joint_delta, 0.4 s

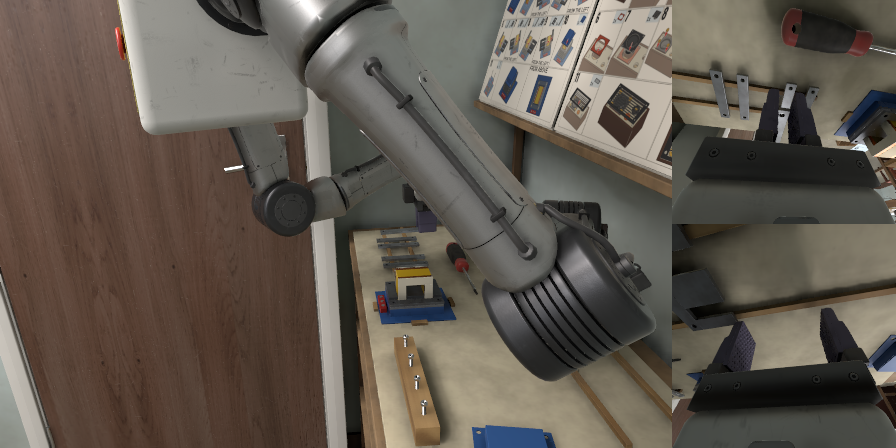R joints 29 32 -59 94 41 -85 68, 438 -175 51, 0 0 -100, -31 -95 0, 77. L joints 8 -6 6 100 -6 -106 -25, 444 237 90, 2 0 -100, -30 -95 0, 15. Torso joints 501. Base. Camera -71 -700 489, 29 89 -34, 94 -33 -5

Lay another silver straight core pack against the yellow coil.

L455445389567453476590485
